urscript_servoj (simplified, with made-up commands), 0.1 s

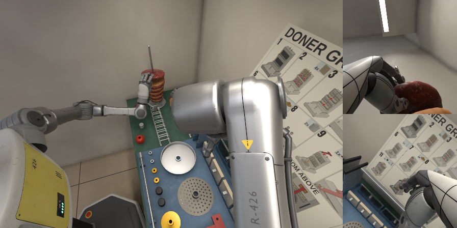R joints 89 59 -43 95 -107 100 -130, 620 -170 511, 0 0 -100, 100 0 0, 104, tips 9 -10 133, 25 112 135, 7 113 135, -11 113 131. L joints 19 48 -34 81 -85 -83 114, 658 498 287, 67 73 10, 5 10 -99, 18, tips 15 -30 134, 29 -64 136, 6 -64 135, -12 -65 132. Torso joints 688. Base. Camera 400 -318 899, 28 60 -75, 88 -46 -4
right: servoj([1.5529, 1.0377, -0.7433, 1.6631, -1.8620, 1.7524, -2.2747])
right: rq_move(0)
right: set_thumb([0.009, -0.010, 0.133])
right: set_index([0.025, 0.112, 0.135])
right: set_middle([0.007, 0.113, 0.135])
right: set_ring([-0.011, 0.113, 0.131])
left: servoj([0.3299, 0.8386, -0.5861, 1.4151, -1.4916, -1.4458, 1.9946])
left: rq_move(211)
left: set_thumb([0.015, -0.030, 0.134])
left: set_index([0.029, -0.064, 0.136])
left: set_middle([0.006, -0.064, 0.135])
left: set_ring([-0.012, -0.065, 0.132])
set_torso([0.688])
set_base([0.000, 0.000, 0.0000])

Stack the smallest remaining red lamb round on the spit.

right: set_ring([-0.011, 0.114, 0.131])
left: servoj([0.3274, 0.8379, -0.5866, 1.4225, -1.4952, -1.4487, 1.9870])
left: rq_move(216)
left: set_thumb([0.015, -0.032, 0.133])
left: set_index([0.029, -0.065, 0.135])
left: set_ring([-0.012, -0.066, 0.131])
